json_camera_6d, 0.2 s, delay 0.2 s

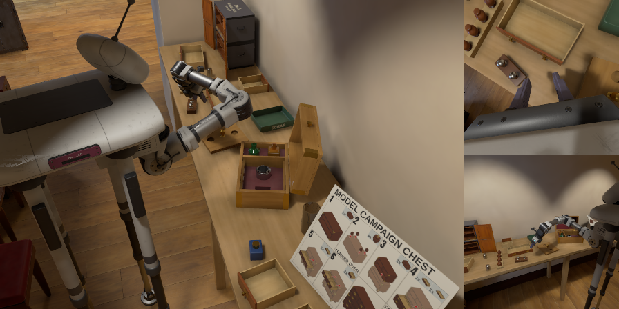R -150 -260 1949, 31 42 86, 83 32 -45, 44. Base. Camera 1115, -3 -79 -62
{"arm": {"position": [-0.150, -0.260, 1.949], "rotation": [0.458, -0.853, 0.250, 0.834, 0.316, -0.452], "gripper": 0.044}, "base": [0.000, 0.000, 0.000]}

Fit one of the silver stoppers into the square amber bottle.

{"arm": {"position": [-0.196, -0.292, 2.030], "rotation": [0.322, -0.898, 0.300, 0.918, 0.219, -0.331], "gripper": 0.044}, "base": [0.000, 0.000, 0.000]}
